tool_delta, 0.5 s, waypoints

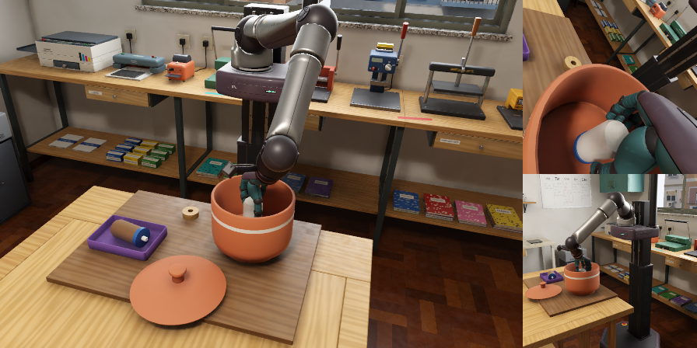R -2 579 855, 0 100 0, -36 0 93, 61, tips 15 9 124, 21 85 125, 4 85 125, -13 85 122, -28 86 109. Base. Camera 717, 2 49 87, 100 -4 0

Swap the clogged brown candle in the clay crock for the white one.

R500500447500500451499t500500500i500500499m500500500r500500500l500500500 B500500500
